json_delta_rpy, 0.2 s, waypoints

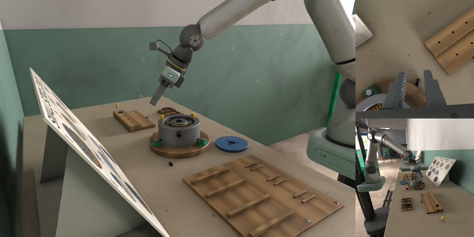R 583 -343 128, 45 -30 -84, -53 -85 1, 26. Camera 905 367 348, -47 -82 -35, -86 50 -2

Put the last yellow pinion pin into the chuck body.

{"arm": {"position": {"x": -1.4, "y": -62.5, "z": -0.4}, "rotation": {"roll": -2.3, "pitch": -2.8, "yaw": -2.4}}}
